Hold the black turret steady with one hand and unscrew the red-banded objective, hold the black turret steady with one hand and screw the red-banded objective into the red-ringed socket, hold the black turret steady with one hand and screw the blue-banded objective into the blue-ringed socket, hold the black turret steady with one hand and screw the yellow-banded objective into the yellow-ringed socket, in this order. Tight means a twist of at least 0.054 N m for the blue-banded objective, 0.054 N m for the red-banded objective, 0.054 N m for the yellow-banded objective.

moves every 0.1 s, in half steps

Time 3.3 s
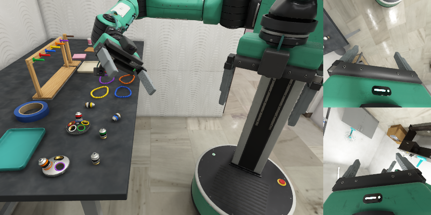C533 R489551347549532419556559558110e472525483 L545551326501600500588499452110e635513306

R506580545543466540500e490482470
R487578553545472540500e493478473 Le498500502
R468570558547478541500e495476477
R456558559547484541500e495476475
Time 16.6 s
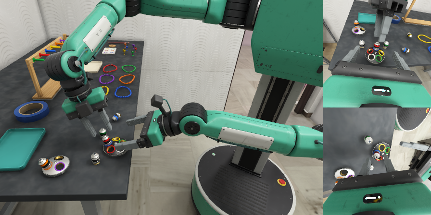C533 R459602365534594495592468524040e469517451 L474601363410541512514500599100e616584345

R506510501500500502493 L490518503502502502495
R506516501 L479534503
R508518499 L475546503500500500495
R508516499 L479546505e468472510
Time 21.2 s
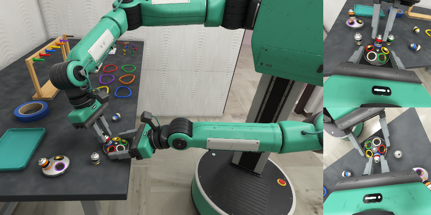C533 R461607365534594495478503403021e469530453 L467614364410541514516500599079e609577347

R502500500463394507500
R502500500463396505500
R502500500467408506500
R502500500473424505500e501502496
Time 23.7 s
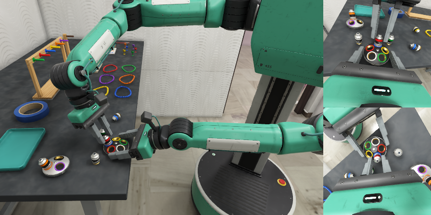C533 R461608365534594495461510409027e469530453 L467614364410541514515500599079e609578347

R502498500537608495500e499490490
R502498500537608493500
R502496500537608493500
R502496502539606495500
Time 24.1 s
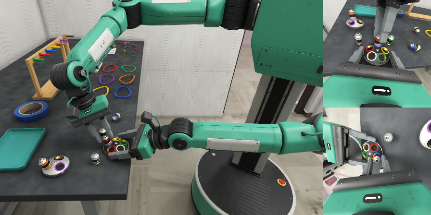C533 R461608365534594495408532479027e469528453 L467614364410541514515500599079e609577347

R502496502539606495500e499492490
R504498501537608495500
R504498501537608495500
R504496501537608493500e499488490
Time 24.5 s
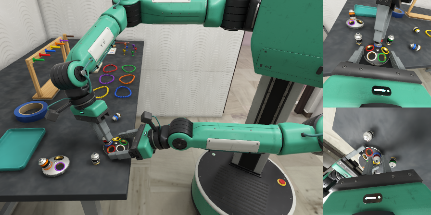C533 R461608365534594495424531558027e469527453 L467614364410541514515500599079e609578347

R502496500537606493500
R502496500539606495500
R502498500539608495500
R504498501537608495500
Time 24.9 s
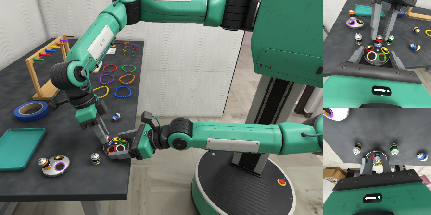C533 R461608365534594495490509599027e469524451 L467614364410541514515500599079e609578347

R504498503537606493500e502488488
R502496502537606493500
R502496500539608495500
R502498502539608495500
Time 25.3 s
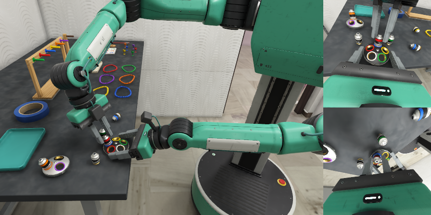C533 R461608365534594495562482576027e469521450 L467614364410541514515500599079e609578347

R502496500537606495500
R502496500533594494500e502488486
R504496501527576495500
R504496501516546498500
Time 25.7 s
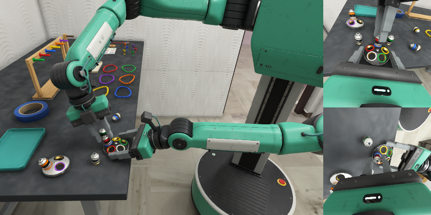C533 R461608365534594495593468520027e469519449 L467614364410541514515500599079e609578347

hold
hold
hold
R502498500498496500486
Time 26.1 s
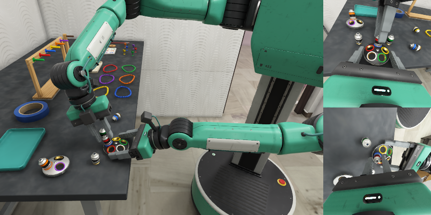C533 R461608365534594495593468517027e469518449 L467614364410541514515500599079e609578347

R502496500494484501500
R502496502483450504500
R502498502471414504500
R502498502463396505500
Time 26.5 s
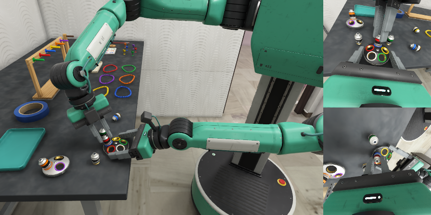C533 R461608365534594495582473551021e469520450 L467614364410541514515500599079e609578347

R504498501461394507500e500510500
R504498501463394507500
R504498501463392507500
R502498502463392507500
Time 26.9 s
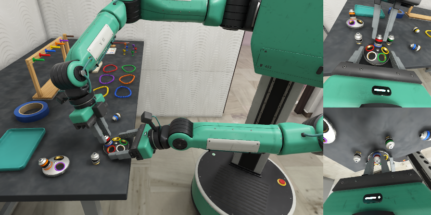C533 R461608365534594495512502599021e469522451 L467614364410541514515499599079e609578347

R502498502463392507500
R502498502463392507500
R504498503463392507500e499508492
R504498503465392507500
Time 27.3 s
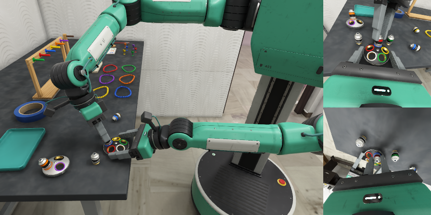C533 R461608365534594494439527575021e469525452 L467614364410541514515500599079e609578347

R504498503465392507500
R502498502463392507500
R502498502463394507500
R502498502463394507500
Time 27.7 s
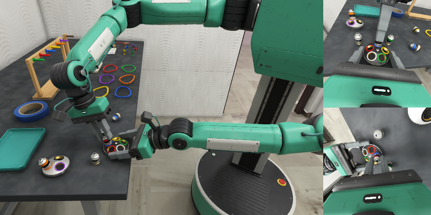C533 R461607365534594495406534502021e469527453 L467614364410541514516500599079e609578347

R502498500463392507500e501510494
R502498500463392507500
R502498500463392507500
R502498502463394507500e501508496
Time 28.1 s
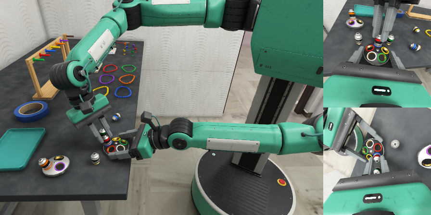C533 R461607365534594495435520427021e469530453 L467614364410541514515500599079e609578347

R502498502461394507500
R502500502461392507500
R502500502463392507500
R502500502463394507500e501506494
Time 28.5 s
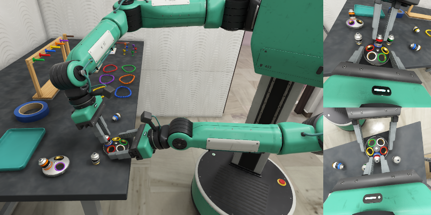C533 R461607365534594495506493400021e469531453 L467614364410541514515500599079e609578347

R502500502463396507500
R502500500467406506500
R502500500473422507500
R504500501483454504500
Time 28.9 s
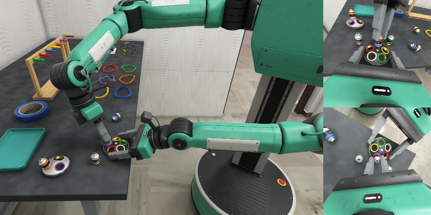C533 R461607365534594495562474426021e469532454 L467614364410541514515500599079e609577347

hold
hold
R502500502500500500500
hold
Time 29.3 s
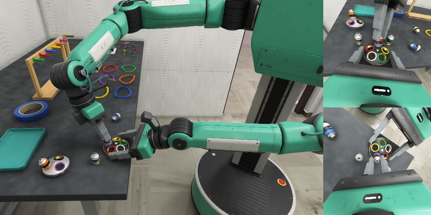C533 R461607365534594495565472429021e469533454 L467614364410541514515500599079e609578347

hold
R502498500500500500500
hold
hold
hold
R502498500500500500500
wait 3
R504498501500502500510
R504498501502506502506
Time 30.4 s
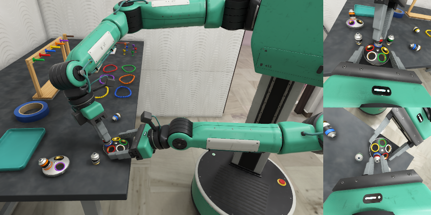C533 R461607365535594495565472429021e469533454 L467614364410541514515500599079e609577347

R504500503506516501500
R504500503518550498500
R502500502531586496500
R502500502537604495500
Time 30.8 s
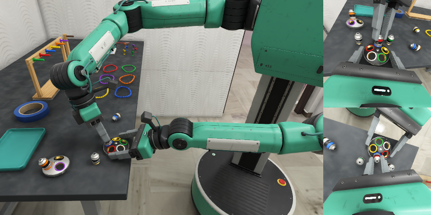C533 R461608365534594495537482409027e469532454 L467614364410541514515500599079e609578347

R502498500537608495500e499492492
R504496501537608495500
R504496501537608493500
R504498501537608493500
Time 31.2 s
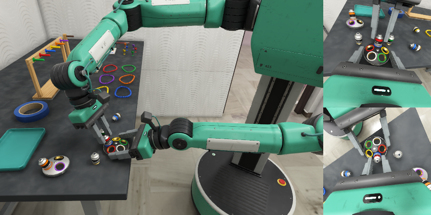C533 R461608365534594495469506405027e469531454 L467614364410541514515500599079e609578347

R502498500539606493500
R502496500539606495500e500490488
R502496500537608495500
R504496501537608495500
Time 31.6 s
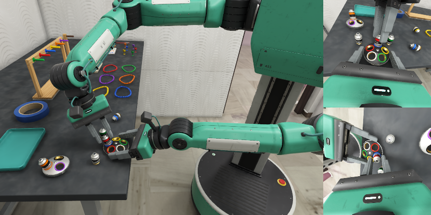C533 R461608365534594495410531468027e469529453 L467614364410541514515500599079e609578347

R504498503537608495500
R502496500537606495500e500486488
R502496500537606493500
R502496500539608493500
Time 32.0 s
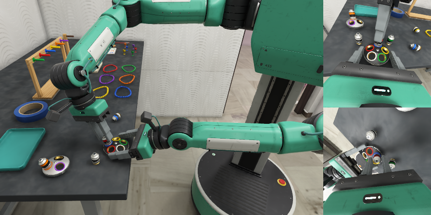C533 R461608365534594495419532548027e469526452 L467614364410541514515500599079e609577347

R504498503539608495500
R502498500539608495500
R502498500537608495500
R502496500537606495500e499490490
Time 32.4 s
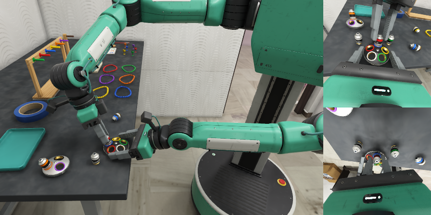C533 R461608365534594495481512597027e469525452 L467614364410541514515500599079e609577347

R504496503537606495500
R504496501537608493500
R502498500537608493500e500488486 Le494496501
R502498500539606493500
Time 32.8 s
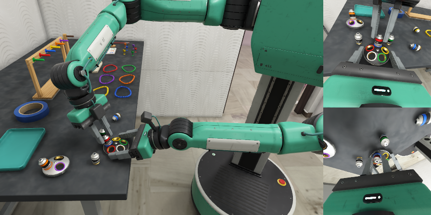C533 R461608365534594494555485582027e469523451 L467614364410541514515500599079e609578347

R502496500537604495500
R502496502533594496500
R502496502527578495500
R504496503517546496500
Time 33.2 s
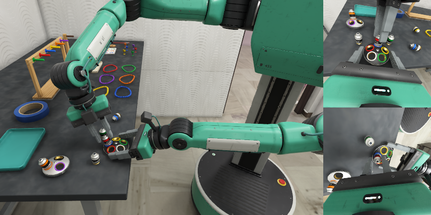C533 R461608365533594495590470531027e469520450 L467614364410541514515500599079e609578347

hold
R504498501502502500500
hold
hold
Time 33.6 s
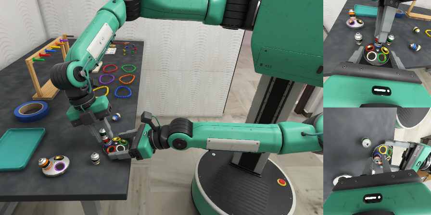C533 R461608365534594495593467516027e469520450 L467614364410541514515500599079e609578347

hold
hold
R502496500498496500486
R502496500494486501500
R502498502481450504500
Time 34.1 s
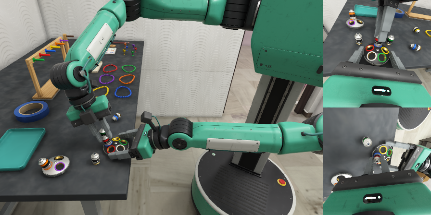C533 R461608365534594495591468525021e469520450 L467614364410541514515500599079e609578347

R502498502469414506500
R502498502465396507500e501508496
R504498503463394507500
R504498501463394507500
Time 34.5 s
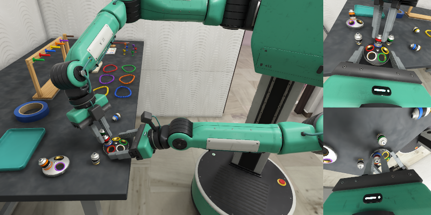C533 R461608365534594495549487586021e469522451 L467614364410541514515500599079e609578347

R504498501463392507500
R504498501463392507500
R504498501463392505500
R504498503463392505500e501512496
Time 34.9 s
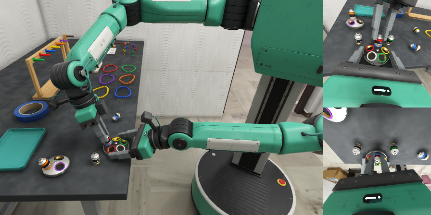C533 R461608365534594495473515595021e469525452 L467614364410541514515500599079e609578347

R504498503463392507500
R504498503463392507500
R502498502463392507500e501508494
R502500502463392507500
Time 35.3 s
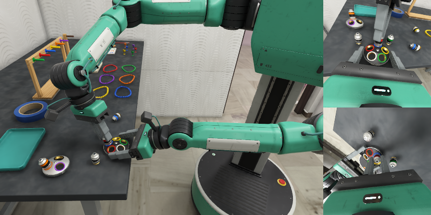C533 R461608365534594494415534541021e469527453 L467614364410541514516500599079e609577347

R502500502463394507500
R502500502463394507500
R502500502463392507500
R502500502462392509500e501506496
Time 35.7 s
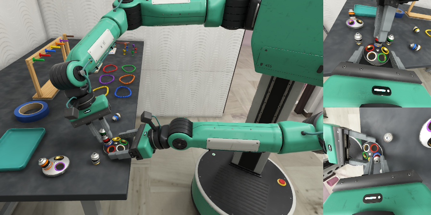C533 R461608365535594495410532470021e469530453 L467614364410541514515500599079e609577347

R502500502462394509500
R502500502463394507500
R502500502463392507500
R502500502463392507500
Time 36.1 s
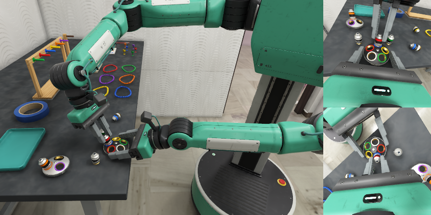C533 R461607365534594495468507406021e469531453 L467614364410541514515500599079e609577347

R502500502463392507500e501508494
R502500502461394507500
R502500502463396507500
R502500502467406506500
